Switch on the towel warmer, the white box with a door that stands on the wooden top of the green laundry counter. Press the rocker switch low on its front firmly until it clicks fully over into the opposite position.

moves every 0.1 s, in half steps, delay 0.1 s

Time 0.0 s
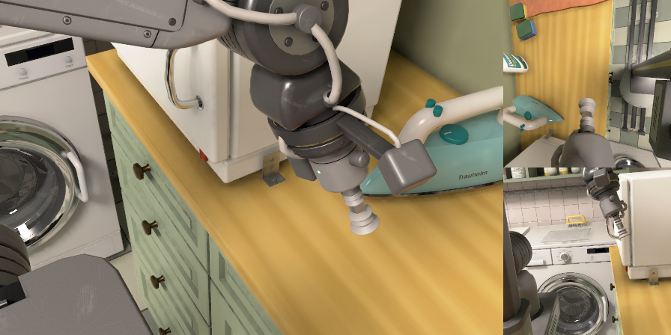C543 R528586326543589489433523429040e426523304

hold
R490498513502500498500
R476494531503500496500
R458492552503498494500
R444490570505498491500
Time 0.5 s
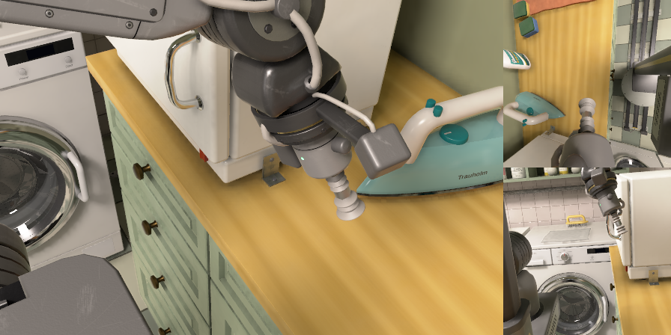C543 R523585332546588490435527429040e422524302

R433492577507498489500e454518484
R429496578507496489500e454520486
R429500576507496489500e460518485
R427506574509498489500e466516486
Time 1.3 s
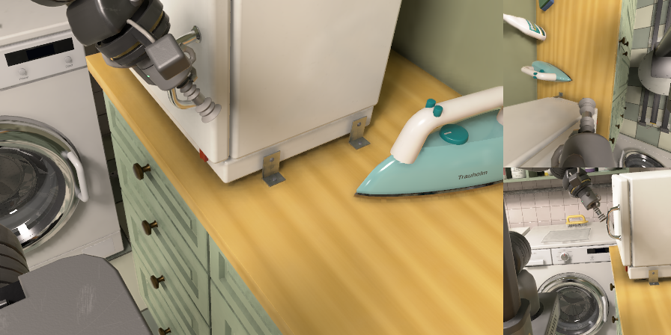C543 R493587363561579500443544431040e408531298

R430534567509496491500e488502516
R434544567509496491500e489500526
R440554564507496489500e489500540
R448564563507498489500e487502554
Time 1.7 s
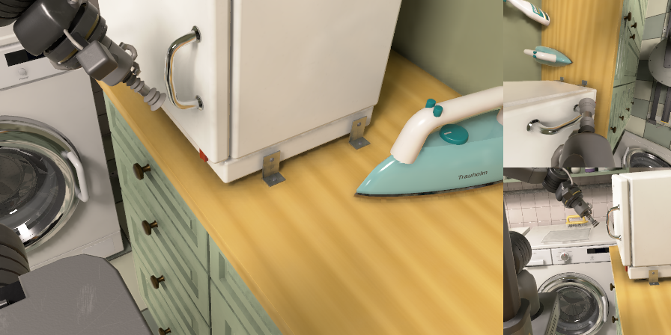C543 R477596378568573506449553432040e404532301

R459572560509498489500e481506569
R473580556509496491500e468518581
R490588552507496491500
R506592548507496489500
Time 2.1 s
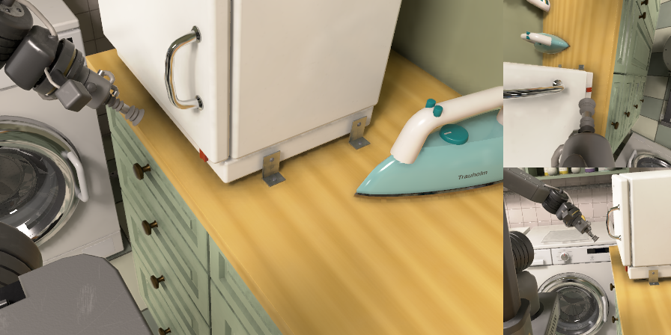C543 R469612391574566511455561434040e398534316

R521590540507496489500
R536584530507496491500
R541568523505496493500
R538546515503498496500
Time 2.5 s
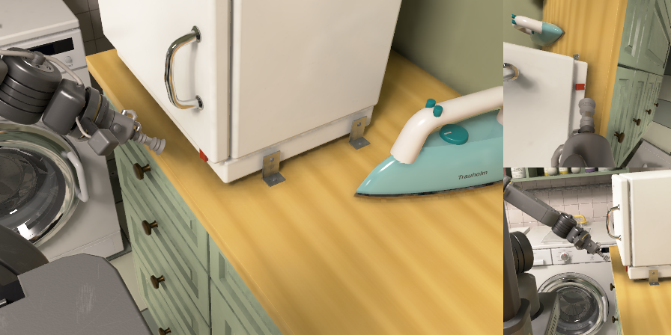C543 R476633399579559516462568437040e385553343

R527524509504498498500
R517510506
R508504503
hold
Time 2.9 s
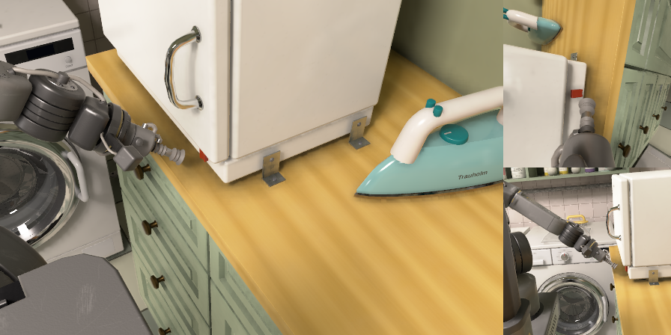C543 R481637401580558517464569438040e385558349

hold
R502500500
R513504506
R526510511
R526512511
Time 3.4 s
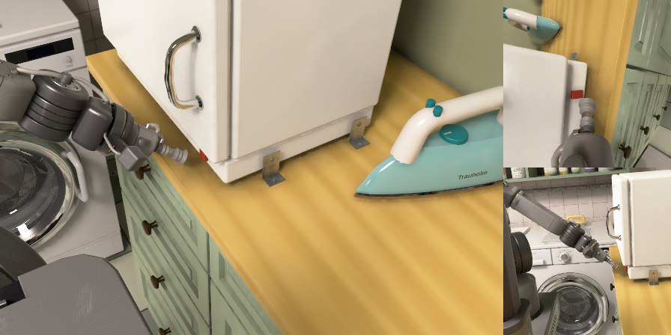C543 R482637402580558517464569438040e385558351

R521510507
R519508506
R519508508
R520506512
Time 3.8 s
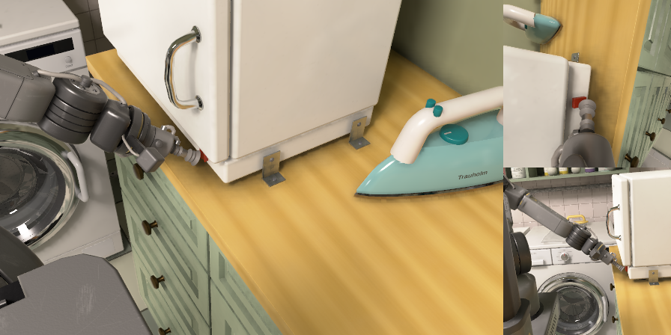C543 R487640403580558517464569438040e387561357

R520504514
R524502517
R529504519
R530504510498502500500
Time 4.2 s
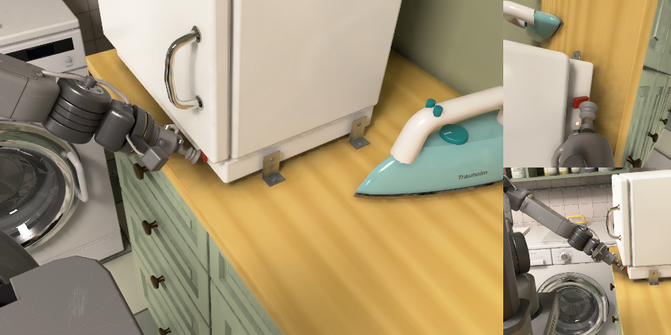C543 R488640405580557518465570438040e388562359

R527504509
hold
hold
R514502496
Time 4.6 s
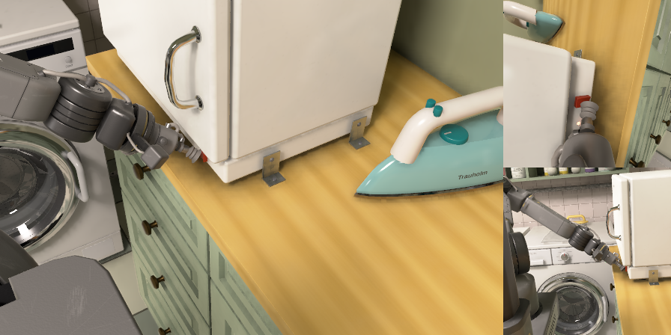C543 R488640406581556517465570438040e388563359

R498498486
R473486475
R448472472
R434468476
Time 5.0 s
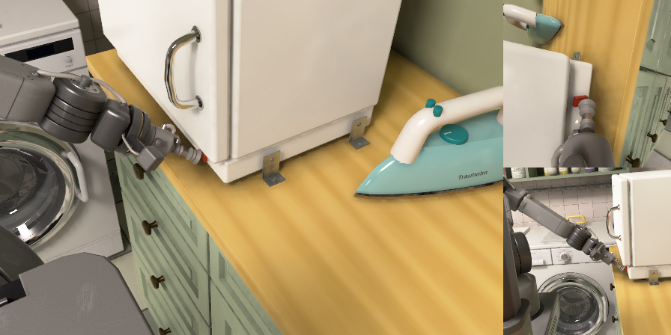C543 R485639403581557517464570438040e386561355

R433468478
R445474483
R462482487
R481490492
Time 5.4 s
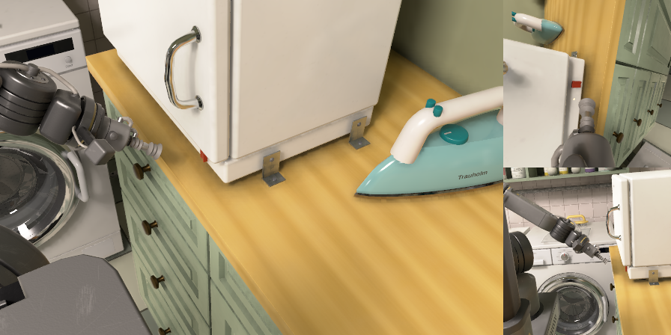C543 R472632398580557517464569437040e383553338

hold
hold
R500500502
hold
hold
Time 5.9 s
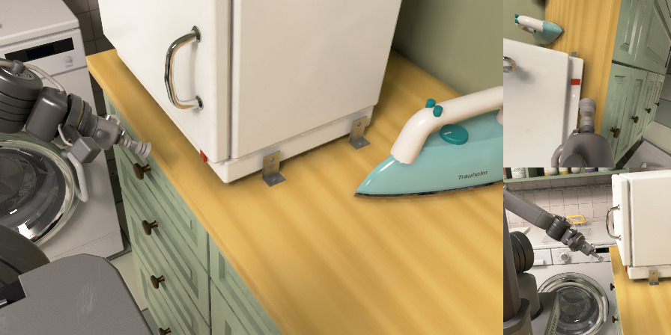C543 R469631397580557517464569437040e383552335

R500500502
hold
hold
hold
hold
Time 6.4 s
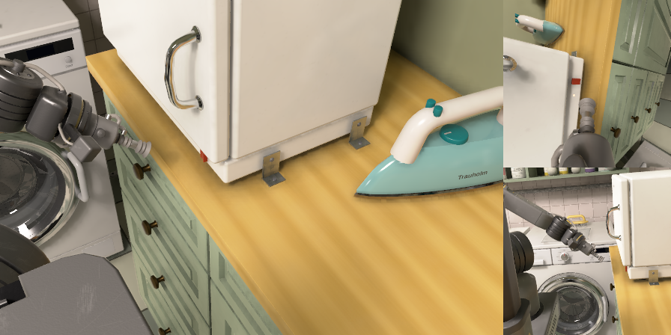C543 R469631398580557517464569437040e383552335

hold
hold
hold
hold
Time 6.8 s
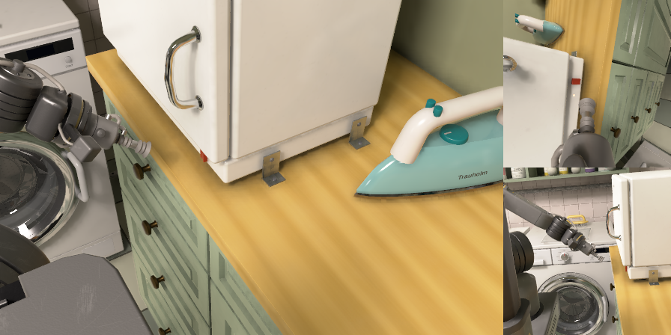C543 R469631398580557517464569437040e383552335

hold
hold
hold
hold
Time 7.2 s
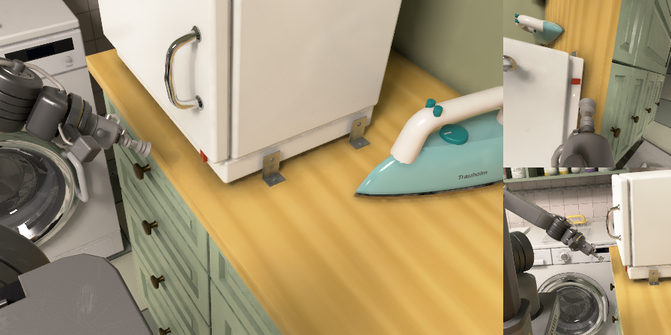C543 R469631398580557517464569437040e383552335

done
